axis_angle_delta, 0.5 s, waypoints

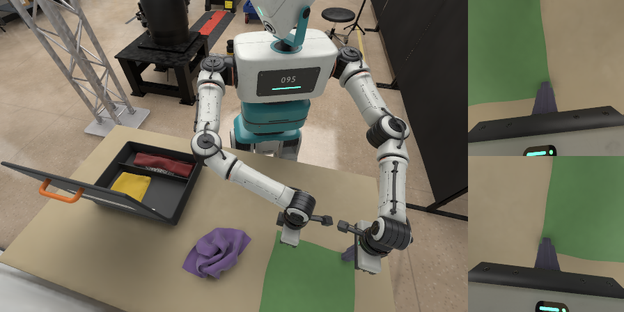R 539 -45 14, 0 1 -100, 91 -42 0, 0. L 625 142 14, 0 0 -100, -91 41 1, 0. Base. Camera 746 -230 780, -61 4 -79, 10 99 -2

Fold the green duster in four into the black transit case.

right position: -2.2 0.9 -0.2; rotation: 0.03 -0.02 1.00 0.5; gripper: 0.0
left position: -2.4 0.9 -0.3; rotation: -0.02 -0.21 0.98 0.5; gripper: 0.0
base: 0.0 0.0 0.0
